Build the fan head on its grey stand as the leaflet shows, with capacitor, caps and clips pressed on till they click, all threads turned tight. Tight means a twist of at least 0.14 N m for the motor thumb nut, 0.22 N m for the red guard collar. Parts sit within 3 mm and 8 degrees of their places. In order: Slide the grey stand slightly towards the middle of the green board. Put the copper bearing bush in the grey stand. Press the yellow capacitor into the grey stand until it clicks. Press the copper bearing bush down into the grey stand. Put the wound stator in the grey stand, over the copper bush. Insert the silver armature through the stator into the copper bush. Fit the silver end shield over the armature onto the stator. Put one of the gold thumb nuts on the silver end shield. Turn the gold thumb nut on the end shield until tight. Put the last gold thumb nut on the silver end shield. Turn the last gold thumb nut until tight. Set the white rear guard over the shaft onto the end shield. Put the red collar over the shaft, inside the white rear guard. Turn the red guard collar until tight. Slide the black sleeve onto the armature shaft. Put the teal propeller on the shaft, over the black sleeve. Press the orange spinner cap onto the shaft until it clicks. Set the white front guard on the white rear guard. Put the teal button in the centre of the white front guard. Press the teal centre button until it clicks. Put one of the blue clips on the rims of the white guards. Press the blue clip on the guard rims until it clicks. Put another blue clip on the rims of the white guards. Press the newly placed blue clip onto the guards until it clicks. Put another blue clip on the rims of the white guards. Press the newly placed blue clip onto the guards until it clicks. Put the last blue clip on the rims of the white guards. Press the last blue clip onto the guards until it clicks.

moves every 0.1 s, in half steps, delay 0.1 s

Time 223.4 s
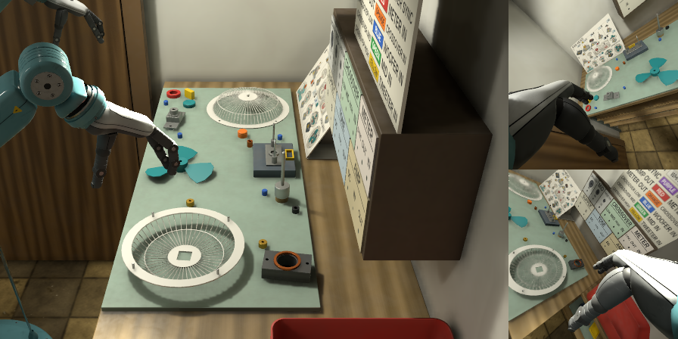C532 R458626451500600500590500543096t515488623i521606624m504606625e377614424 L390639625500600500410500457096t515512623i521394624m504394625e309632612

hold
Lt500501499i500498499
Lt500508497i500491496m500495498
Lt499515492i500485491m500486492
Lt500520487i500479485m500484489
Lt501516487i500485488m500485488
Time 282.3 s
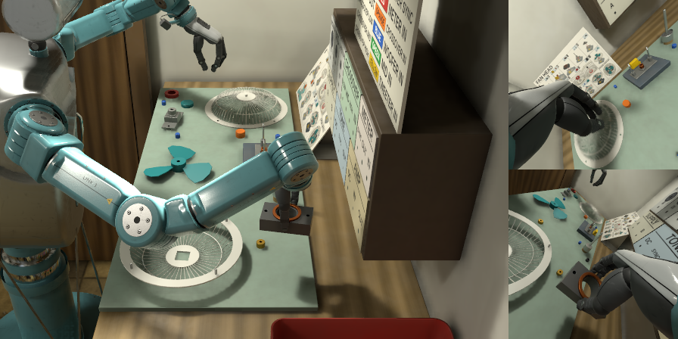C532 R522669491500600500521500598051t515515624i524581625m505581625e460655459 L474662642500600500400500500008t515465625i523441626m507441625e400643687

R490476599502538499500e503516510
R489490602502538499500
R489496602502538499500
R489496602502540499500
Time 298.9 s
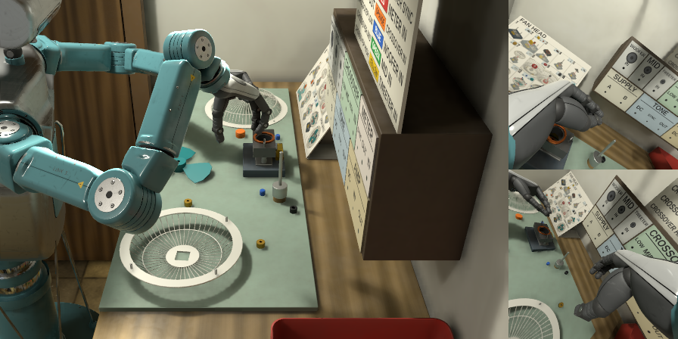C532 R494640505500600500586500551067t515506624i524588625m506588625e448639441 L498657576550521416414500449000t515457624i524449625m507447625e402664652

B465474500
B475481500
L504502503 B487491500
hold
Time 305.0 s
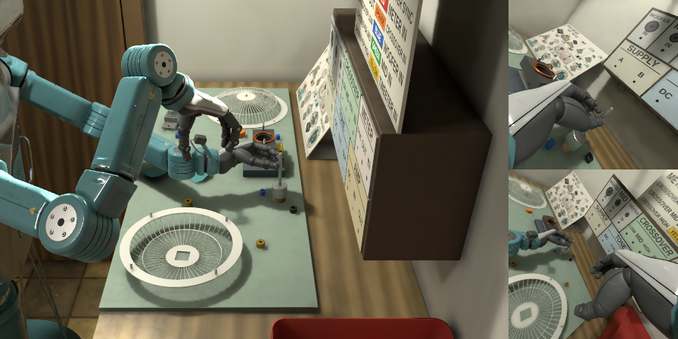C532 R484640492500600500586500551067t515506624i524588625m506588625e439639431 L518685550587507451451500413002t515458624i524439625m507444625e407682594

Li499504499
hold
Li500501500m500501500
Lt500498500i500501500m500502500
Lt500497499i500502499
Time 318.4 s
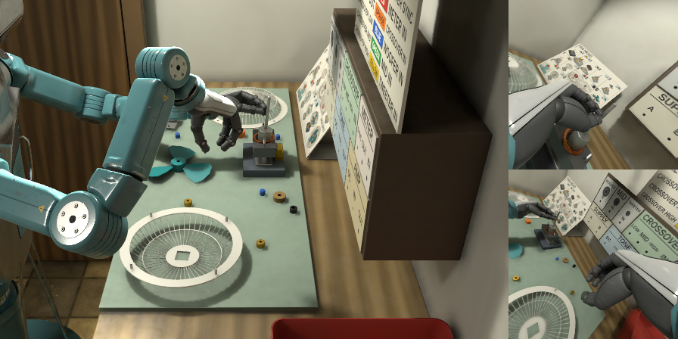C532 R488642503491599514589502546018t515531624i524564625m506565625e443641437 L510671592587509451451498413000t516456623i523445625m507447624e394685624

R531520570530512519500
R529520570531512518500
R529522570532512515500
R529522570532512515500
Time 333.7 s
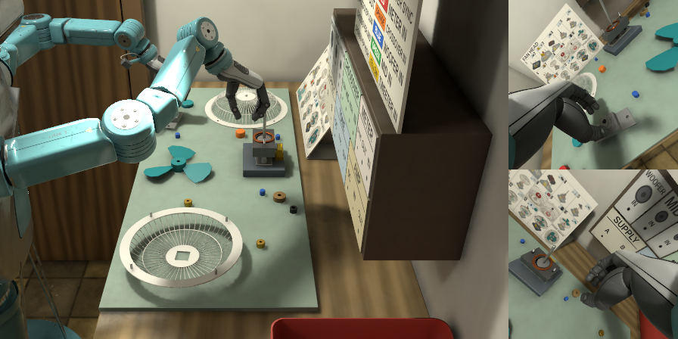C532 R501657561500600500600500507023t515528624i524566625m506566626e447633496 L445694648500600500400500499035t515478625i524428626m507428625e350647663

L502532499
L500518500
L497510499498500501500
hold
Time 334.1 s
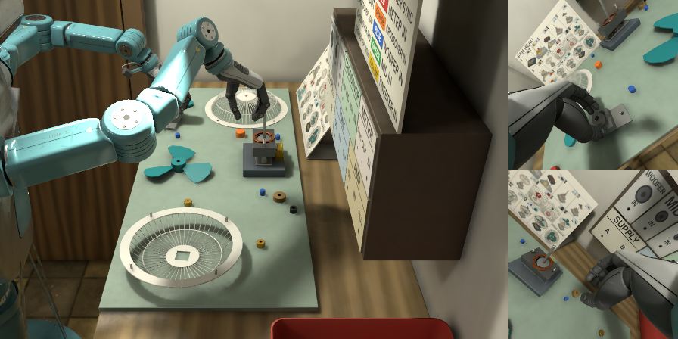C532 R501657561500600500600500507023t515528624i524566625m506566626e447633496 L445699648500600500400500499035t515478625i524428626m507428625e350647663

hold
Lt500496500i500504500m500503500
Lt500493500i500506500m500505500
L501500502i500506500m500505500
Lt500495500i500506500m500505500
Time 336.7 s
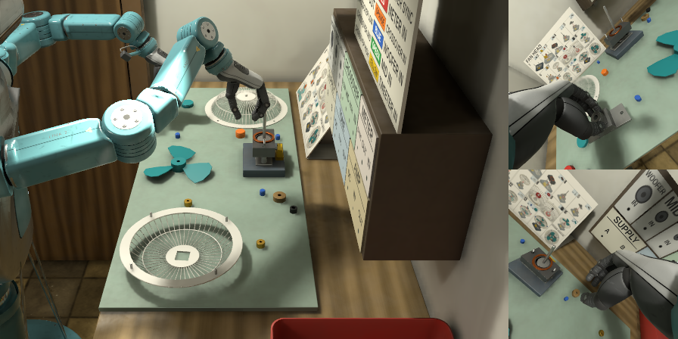C532 R501657561500600500600500507023t515528624i524566625m506566626e447633496 L445687648500600500400500499018t516469624i524437626m507435626e350645664

hold
B503501495
B513505482
B526510465
B537514450
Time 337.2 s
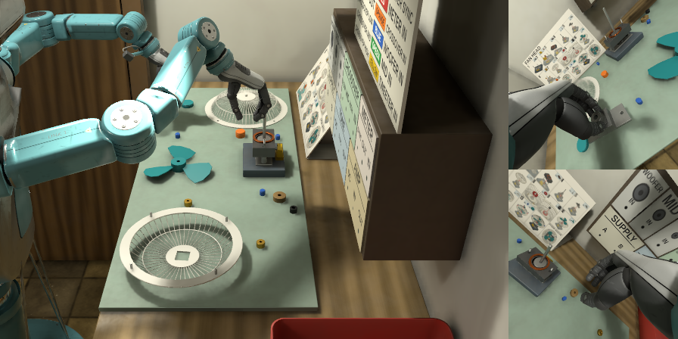C532 R505656557500600500600499503023t515528624i524566625m506566626e450633493 L452686646500600500400500503018t516469624i524437626m507435626e363645666

B543516442
R502500499 B542516442
B537513449
B527510462
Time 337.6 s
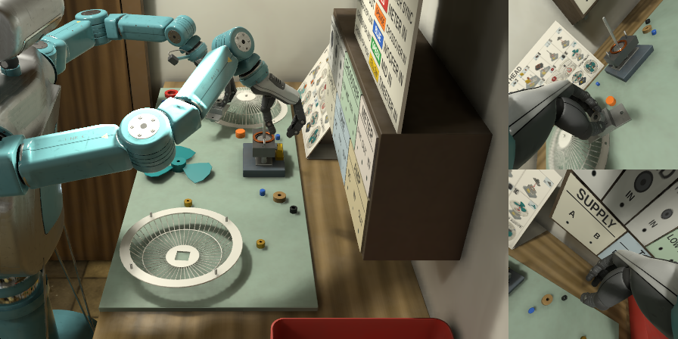C532 R526657538500600500599500486023t515528624i524566625m506566626e460633485 L488687635499600500402499520018t516469624i524437626m507435626e403645670

B514505480
hold
hold
hold
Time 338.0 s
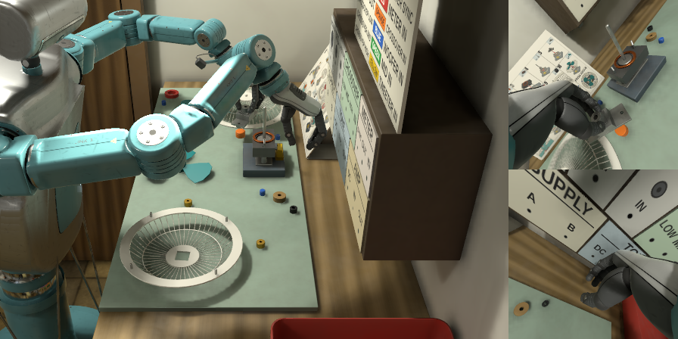C532 R531657531500600500598500480023t515528624i524566625m506566626e461633483 L499687630499600500403499525018t516469624i524437626m507435626e411645670

hold
hold
hold
L500488500
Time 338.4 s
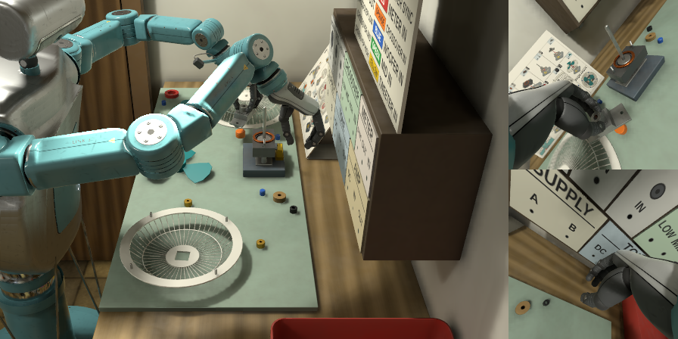C532 R530657531500600500598500481023t515528624i524566625m506566626e461633483 L498687630499600500403500525018t516469624i524437626m507435626e411645670

L500476500
L500454500i498509497
L501432497
L504412491500498500500
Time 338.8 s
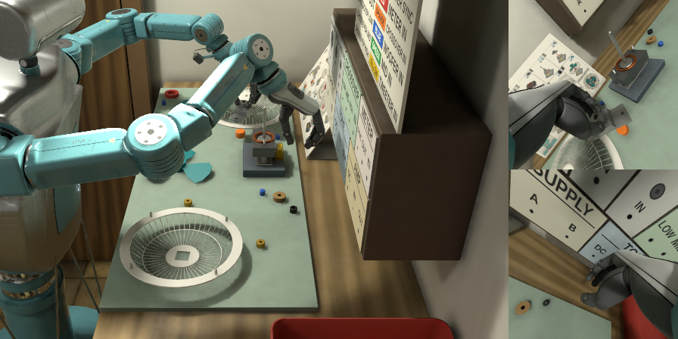C532 R530657531500600500598500481023t515528624i524566625m506566626e461633483 L498680630500600500403500525017t515469624i524437626m507437625e412643669

L506404481500494500500
L514408461500488500500
L521420440500482500500
L530442422500476500500e574466456
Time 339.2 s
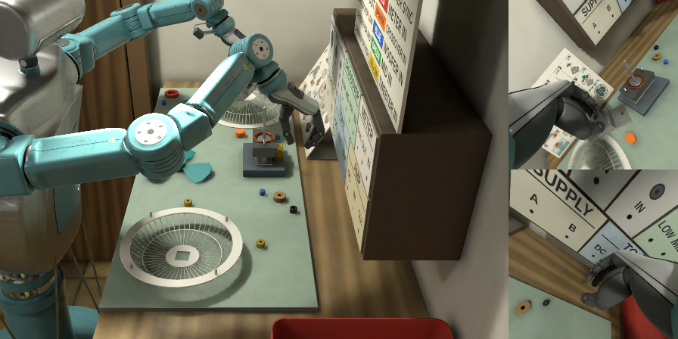C532 R530657531500600500598500481023t515528624i524566625m506566626e461633483 L500661624500600499402500519017t515469624i524438626m506437625e422638665

L533460411500472500500
L535474406502472499500
L534482404502472499500
L532486412500474500500
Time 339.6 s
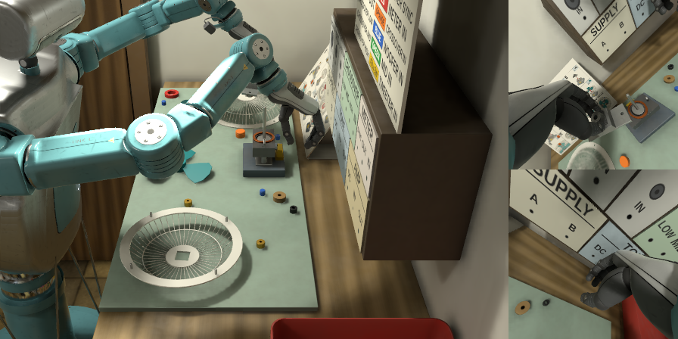C532 R530657531500600500598500481023t515528624i524566625m506566626e461633483 L508653605500600500400500499017t515469624i524438626m506437625e439632652

L526490428499478498500t503486496
L516502456499486498500
L508514480500494500500
L502512495500498500500
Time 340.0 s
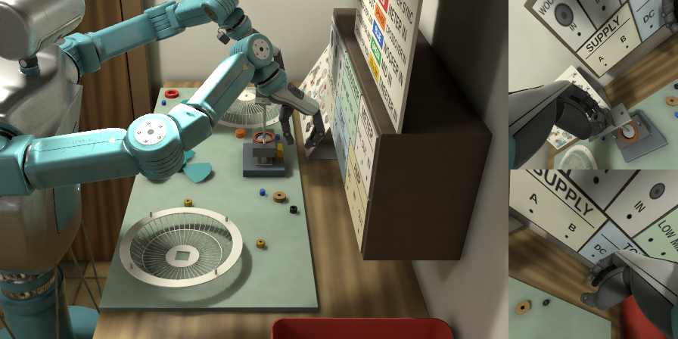C532 R530657531500600500598500481023t515528624i524566625m506566626e461633483 L512652592500600500401500485017t516469624i524438626m506437625e446630642

hold
hold
hold
hold
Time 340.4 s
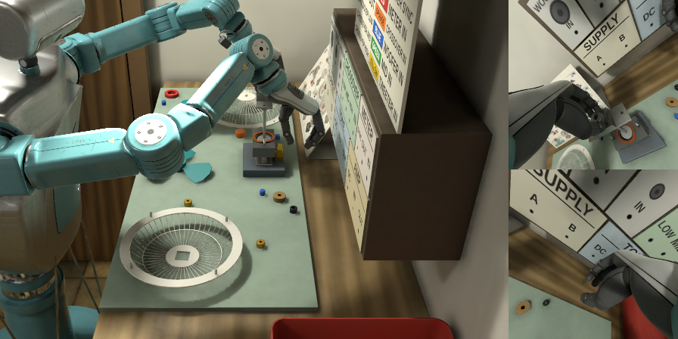C532 R530657531500600500598500481023t515528624i524566625m506566626e461633483 L512653591500600500401500485017t516469624i524438626m506437625e446631642

L501502497501498497500t501485495m500506497
L501510493500496496500
L501514493
L501514497
L500514500
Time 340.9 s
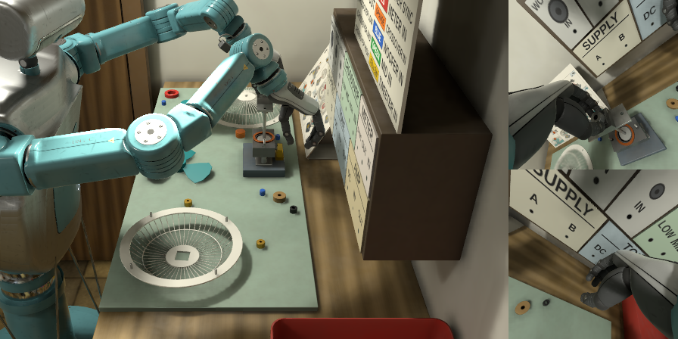C532 R530657531500600500598500481023t515528624i524566625m506566626e461633483 L513655590502600500401502483017t515469624i524438626m507437625e446632642

L500514500
L500514500
L500512500
L500508500
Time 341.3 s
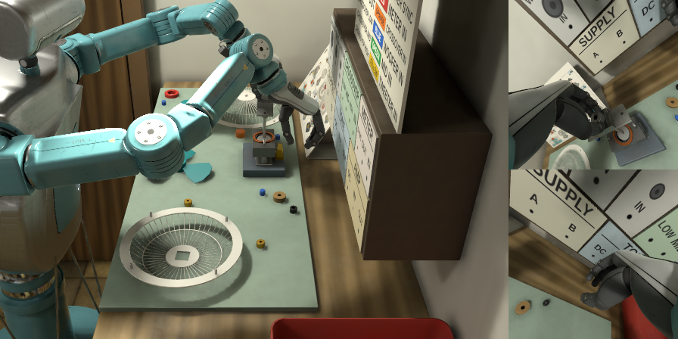C532 R530657531500600500598500481023t515528624i524566625m506566626e461633483 L513659590502600500401502483017t515469624i524438626m507437625e446634643

hold
hold
hold
L500504500
L498512501
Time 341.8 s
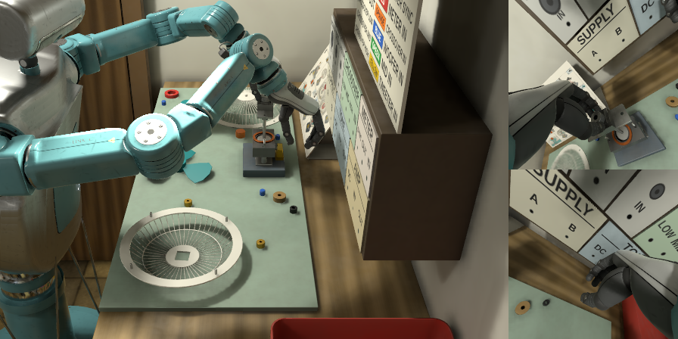C532 R530657531500600500598500481023t515528624i524566625m506566626e461633483 L513659590502600500401502483017t515469624i524438626m507437625e446634643

L498528501
L497538504
L497542504
L497542504
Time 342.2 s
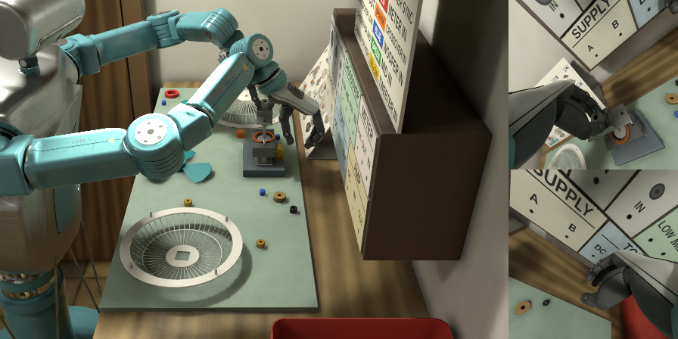C532 R530657531500600500598500481023t515528624i524566625m506566626e461633483 L512666591502600500401502483017t515469624i524438626m507437625e445638645

L499532503
L500518500
L500508500
hold
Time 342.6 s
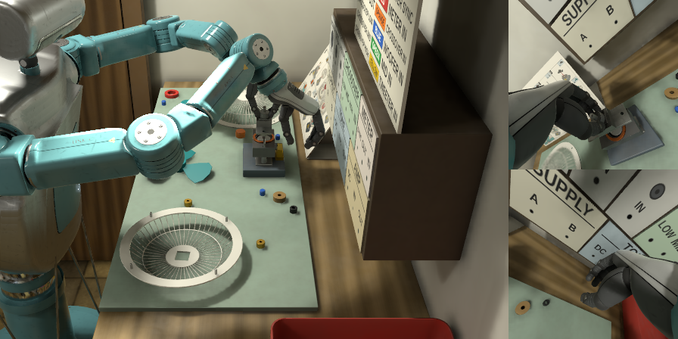C532 R530657531500600500598500481023t515528624i524566625m506566626e461633483 L512672591502600500401502483017t515469624i524438626m507437625e445640645

hold
hold
L499500498500496500500
L497502499500492500500
L497506499
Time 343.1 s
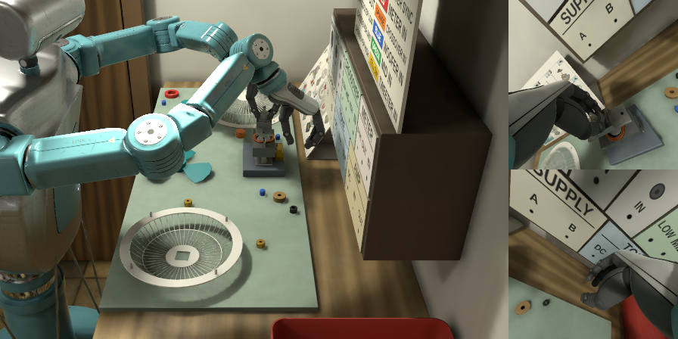C532 R530657531500600500598500481023t515528624i524566625m506566626e461633483 L512672591502600500402502481017t515469624i524438626m507437625e445641645

L499508498
L500510500499498498500
L500510500
L500510500
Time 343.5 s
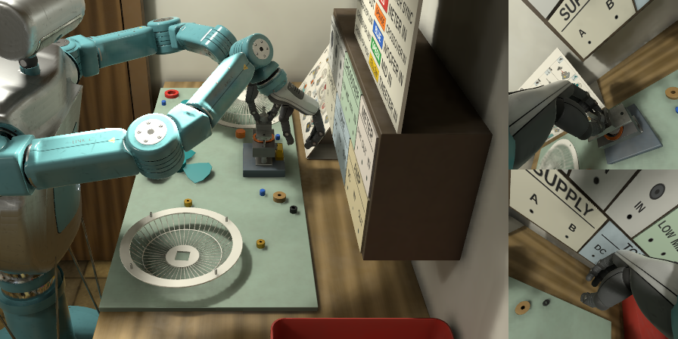C532 R530657531500600500598500481023t515528624i524566625m506566626e461633483 L512674591503600500402503479017t515469624i524438626m507437624e445642645

L500512500
L498514501
L499518503501500502500m499505499
L501500502500500500500
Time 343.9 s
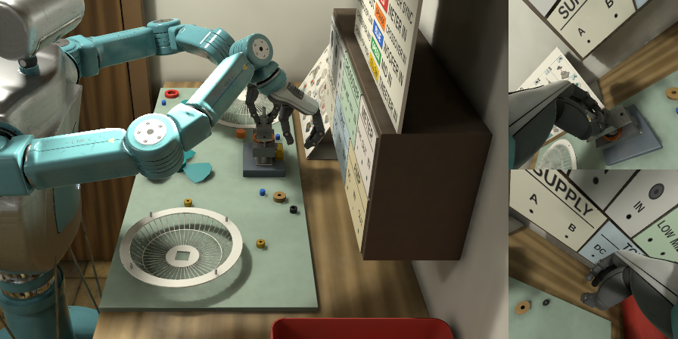C532 R530657531500600500598500481023t515528624i524566625m506566626e461633483 L512675591504600500402504479017t515470624i524438625m507437623e445642645

hold
hold
hold
hold
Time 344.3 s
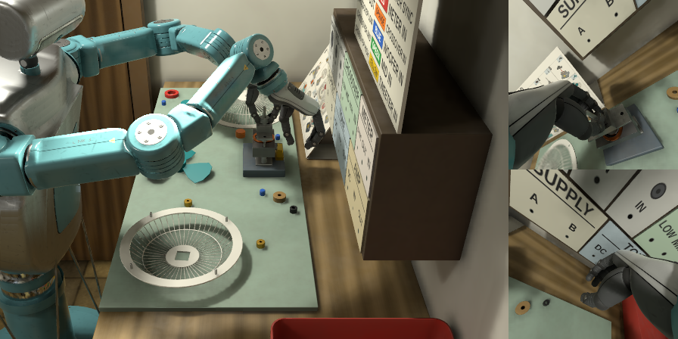C532 R530657531500600500598500481023t515528624i524566625m506566626e461633483 L512675591504600500402503479017t515469624i524438625m506437625e445642645

L499484498499500503500
L499474498
L499478498
L500490500
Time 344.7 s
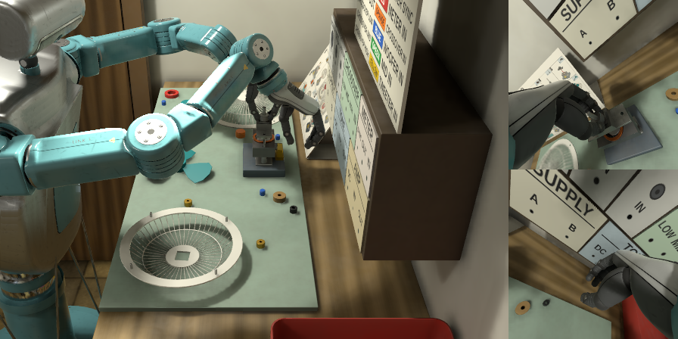C532 R530657531500600500598500481023t515528624i524566625m506566626e461633483 L512672591502600499402502479017t515469624i524438625m506437625e445641645

hold
hold
hold
L499502503500502500500
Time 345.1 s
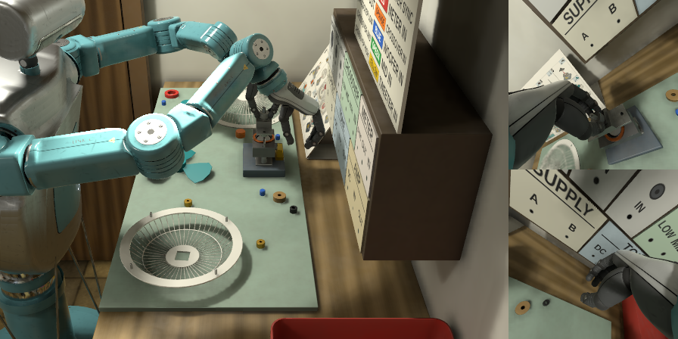C532 R530657531500600500598500481023t515528624i524566625m506566626e461633483 L512671591502600499402502479017t515469624i524438625m506437625e445641645

L500506504
L503508505
L502510504
L501510502
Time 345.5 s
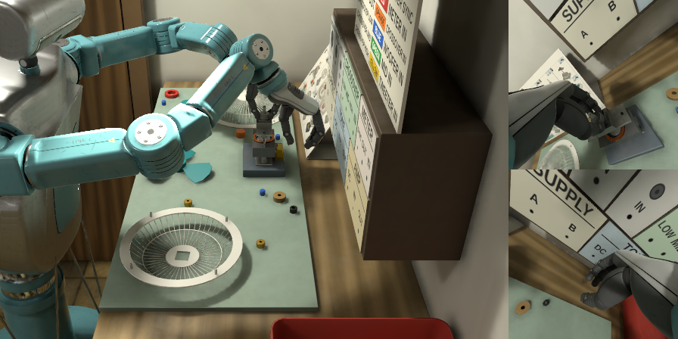C532 R530657531500600500598500481023t515528624i524566625m506566626e461633483 L512673592502600499402502480017t515469624i524438625m506437625e445642645

L500510500
L500512500
L500512500
L500510500
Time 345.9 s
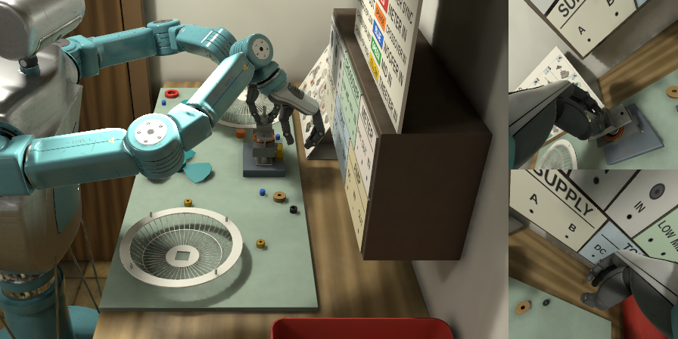C532 R530657531500600500598500481023t515528624i524566625m506566626e461633483 L512676592502600499402502480017t515469624i524438625m506437625e445643646

L500510500
L500510500
L500512500
L500512500501500502500
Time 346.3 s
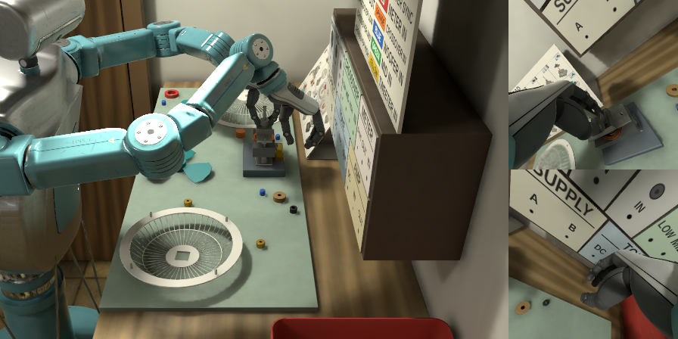C532 R530657531500600500598500481023t515528624i524566625m506566626e461633483 L512678591502600499402502480017t515469624i524438625m506437625e444644646

L500512500
L500510500
hold
hold
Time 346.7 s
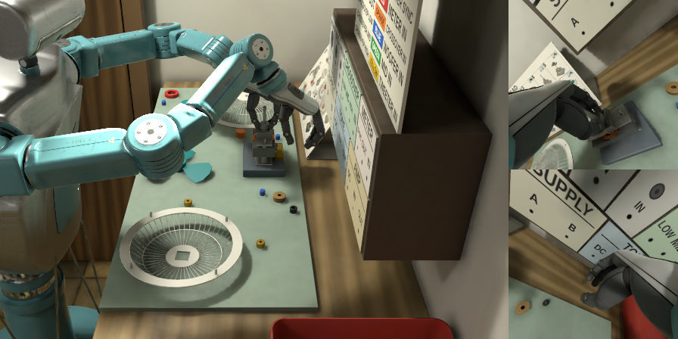C532 R530657531500600500598500481023t515528624i524566625m506566626e461633483 L512680591502600500402502480017t515469624i524438625m506437625e445645646

hold
Lt501489497i499506498m500504498
Lt500497500i500502500m500501500
Lt500501500i500499500m500499500
Lt500501500i500499500m500498500
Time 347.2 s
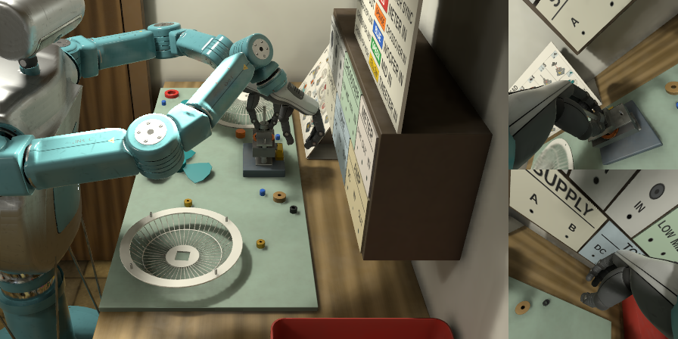C532 R530657531500600500598500481023t515528624i524566625m506566626e461633483 L512680591502600500402502480020t514471624i524437626m506436624e445645646

Lt500501499i500498499m500497500
L500502500t500502500i500497500
Lt500506500i500492500m500493501
Lm500491501
Li500496500m501491501
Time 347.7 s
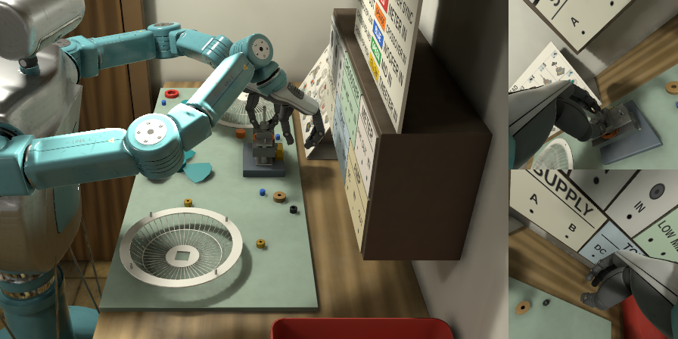C532 R530657531500600500598500481023t515528624i524566625m506566626e461633483 L512680591502600500402502480029t514475624i524431625m506432624e445645646

Lt501501500m501497501
L500498500m500501500
L500492500
L500484500m500502500
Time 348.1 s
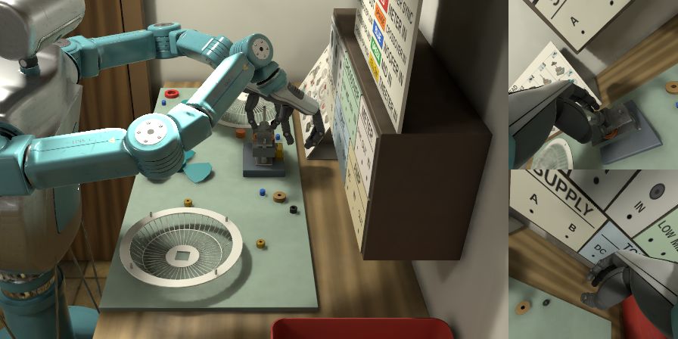C532 R530657531500600500598500481023t515528624i524566625m506566626e461633483 L512680592502600500402502480034t515477624i524429625m506427625e445645646

L500474500
L500468500
L500472500
L500480500
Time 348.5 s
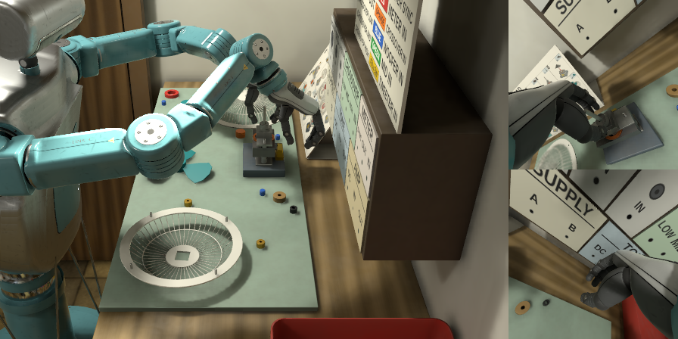C532 R530657531500600500598500481023t515528624i524566625m506566626e461633483 L512674592502600500402502480034t515477624i524429625m506429625e445642645

hold
hold
hold
Lt500502501i500498501m500501499
Lt500510502i499489502m499512492
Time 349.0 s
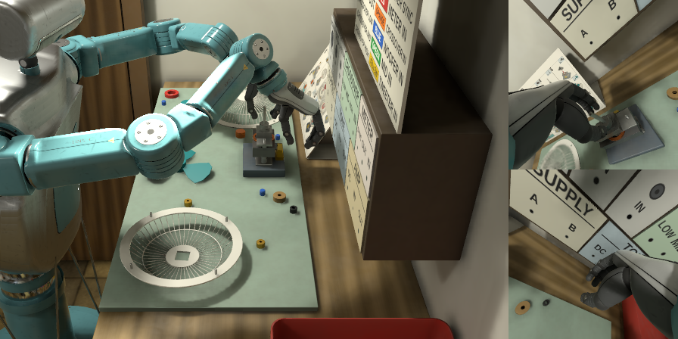C532 R530657531500600500598500481023t515528624i524566625m506566626e461633483 L512673592502600500402502480034t515478624i524428626m506429625e445642645

Lt500521501i496477501m498521477
Lt500528499i494472498m500524460
Lt500525497i494478496m502514462
Li495489497m501504476
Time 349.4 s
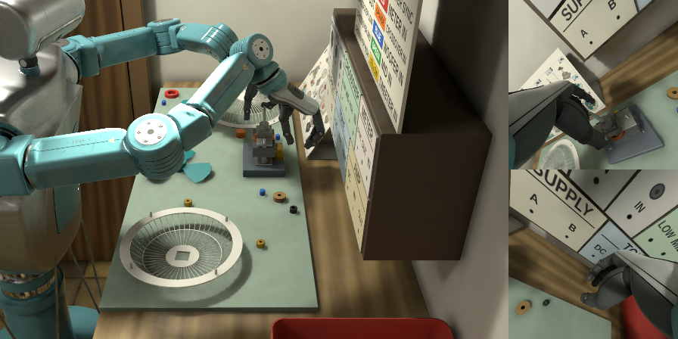C532 R530657531500600500598500481023t515528624i524566625m506566626e461633483 L512673592502600500402502480064t515506625i518398625m506456585e445642645

Lm500501490
hold
Lt501500500
R496500497500498500500 L495500496500502500500t500494501i500505501m500500499
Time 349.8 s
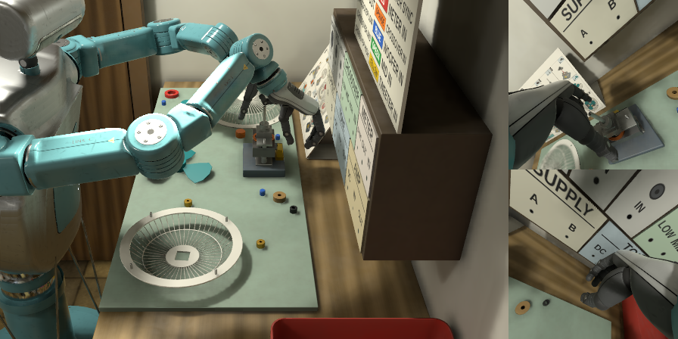C532 R530657531500600500598500481023t515528624i524566625m506566626e461633483 L512673592502600500402502480071t515512623i515395624m506457575e445642645

R493498495500496500500 L489500488500506500500t500489501i500511501
R485496488500490500500 L478500475500512500500t500486501i500513501
R474494480500484500500 L465502462500520500500t500488496i500509498
R465490471500478500500 L450504447500528500500t500488490i500509490
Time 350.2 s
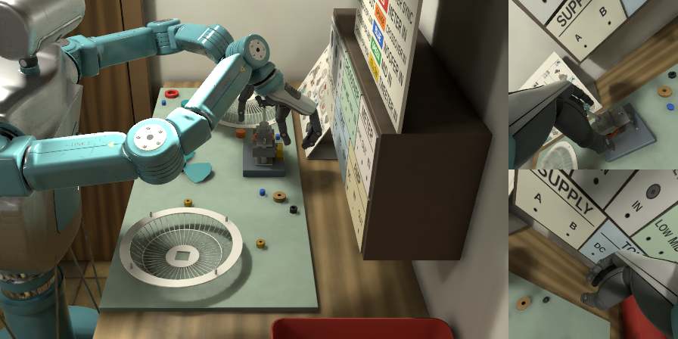C532 R527656529500600500599500488023t515528624i524566625m506566626e462635476 L508673587502600500401502489048t516497624i515410625m506456574e445642645

R458488465500472500500 L441506436501534502500t500488483i500512482
R452488464501470502500 L436504432501536502500t501490486i501510485e504496495
R450488463501468502500 L435504430501538502500t501489492i501509492
R453490465498472501500 L435504430500538500500t500494498i500499500
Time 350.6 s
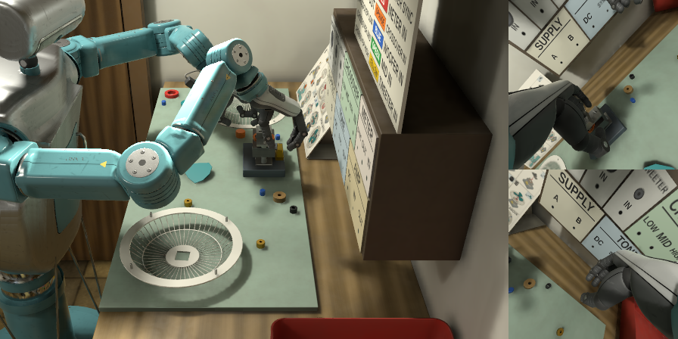C532 R517653521501600500600499509023t515528624i524566625m506566626e460638461 L494674573501600500401501515027t517482607i516424608m506456574e446642644

R462490470498476501500 L435504430498536501500t500492498i501508498m500500498
R474492480499482503500 L434504432499536503500t500500499i501504499m500500501
R483496488501488502500 L436504432501538502500t501499500i501505500m500500501
R490498494 L436514432501538502500m500500501
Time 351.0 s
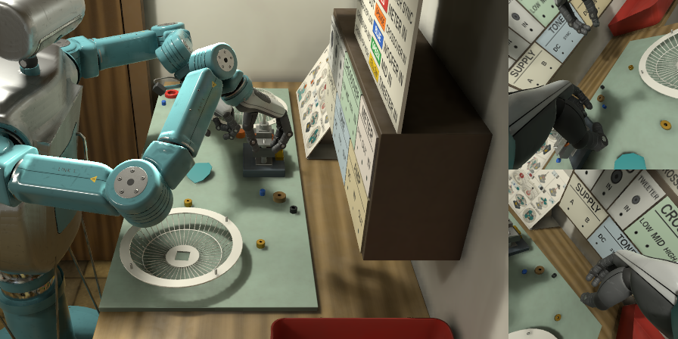C532 R511652516500600500597500523023t515528624i524566625m506566626e458639454 L480675558501600500409501541020t517478606i517430607m506457574e449643639

L436528432501536502500t500499500i500501500
L446548442500530500500t500494498i501507497m500500499e514522470
L459566456500524500500t501486495i502515493m500500497
L475574472498516501500t500498500i500502500m500500499
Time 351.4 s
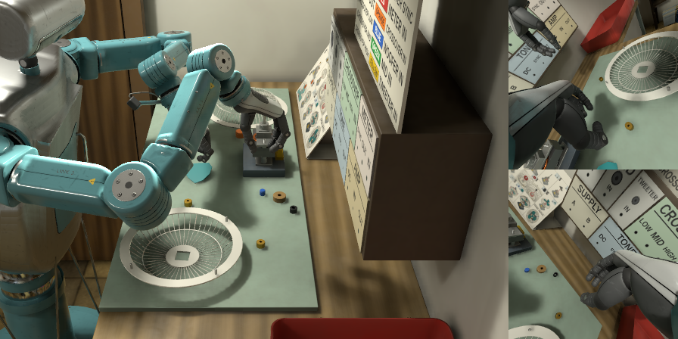C532 R510652516500600500597500524023t515528624i524566625m506566626e458639453 L469684546501600501420500561009t517471605i518438605m506457573e452648633

L486574487t500504502i499493503m500500501
L495560496500502500500
L497542499
L500522500
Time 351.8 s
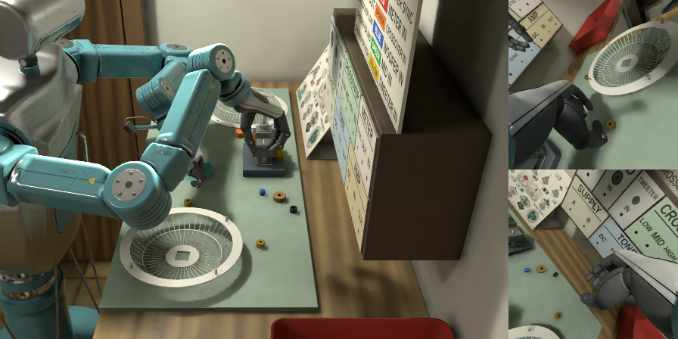C532 R510652516500600500597500523023t515528624i524566625m506566626e458639453 L467697544501600500423500563015t517474606i517431608m506457574e451657632

hold
hold
L500500500
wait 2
L500506500
L500514500
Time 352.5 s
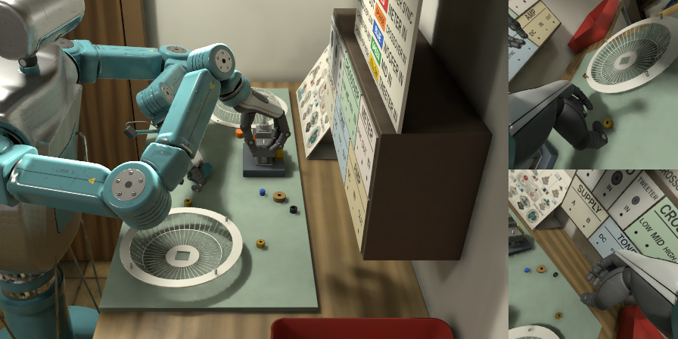C532 R510652516500600500597500523023t515528624i524566625m506566626e458639453 L467698544501600500423500563016t517475606i517431608m506457574e451658632

L501528502499500503500
L501538502
L500544500e493518504
L500542500
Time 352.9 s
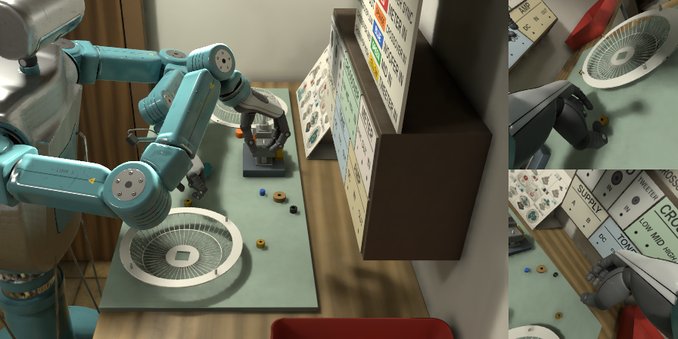C532 R510652516500600500597500523023t515528624i524566625m506566626e458639453 L467706544499600500423499563016t517475606i517431608m506457574e450661633

L500530500
L500520500
hold
hold
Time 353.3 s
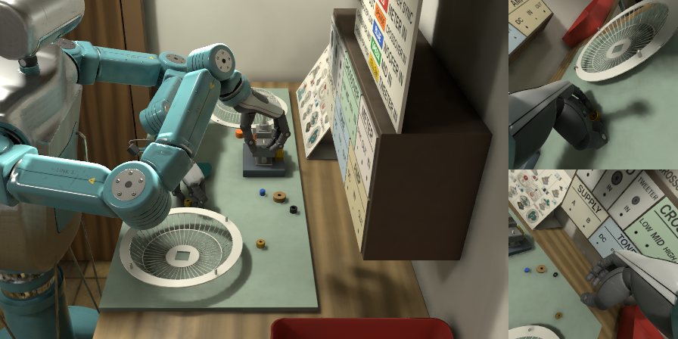C532 R510652516500600500597500523023t515528624i524566625m506566626e458639453 L467711544500600500423500563016t517475606i517431608m506457574e449664633

L500500500
Lt500495500i500505500
hold
Li500505500
Li501505500
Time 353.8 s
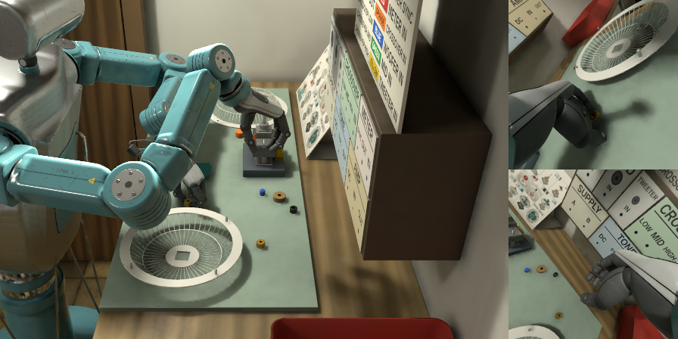C532 R510652516500600500597500523023t515528624i524566625m506566626e458639453 L467711544500600500423500563009t517470607i518436608m506457574e449664633

Lt500499500i501505500
Lt500498500i501505500
Lt500501499i500501499
Lt500499498i500502498m500500498
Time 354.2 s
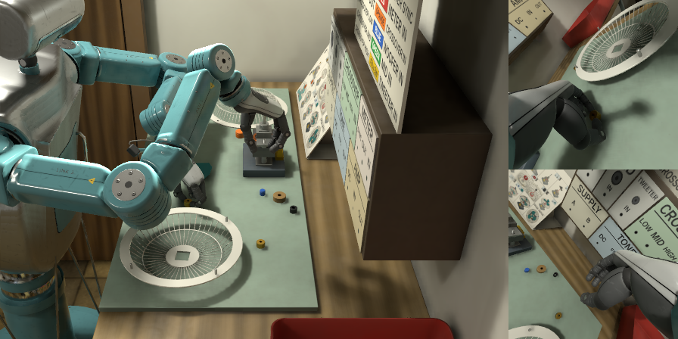C532 R510652516500600500597500523023t515528624i524566625m506566626e458639453 L467710544500600500423500563007t517470607i518439608m506457574e449664633

Lt500497498i500503498m500500497
Lm500500497
Lt501496499i501504499m500500497
Lm500500497
